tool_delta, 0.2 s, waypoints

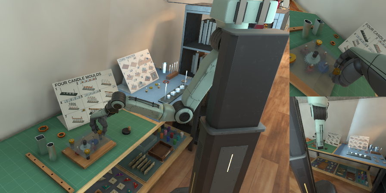R -229 743 956, 0 100 1, -86 0 51, 27, tips 19 32 149, 31 79 150, 8 79 150, -13 49 75. Base. Camera 821, 1 47 88, 100 -3 0

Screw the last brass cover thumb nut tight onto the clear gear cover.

R499500500500501468499i500500500m500501500r500500503 B500500500
